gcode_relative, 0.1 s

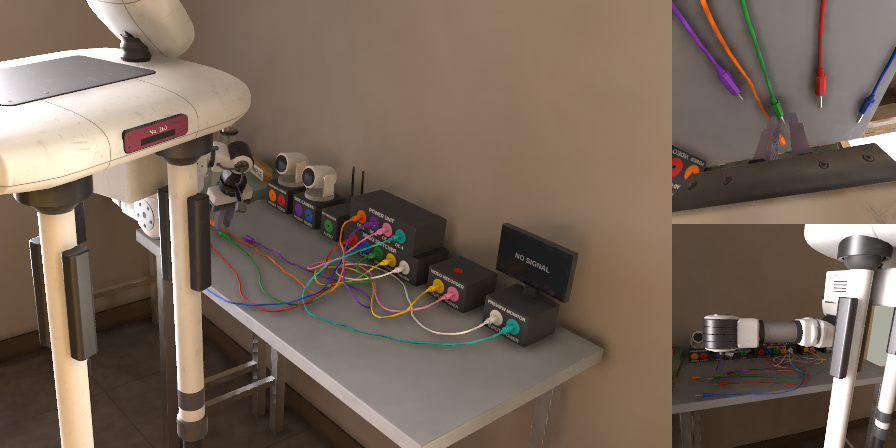R 688 222 897, 13 34 -93, -93 36 0, 16. Base. Camera -817 -965 1729, 80 45 -40, 51 -86 6

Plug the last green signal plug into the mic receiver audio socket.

G91 G1 X2.7 Y-0.9 Z-2.2 A0.5 B0.2 C0.5 S15.6
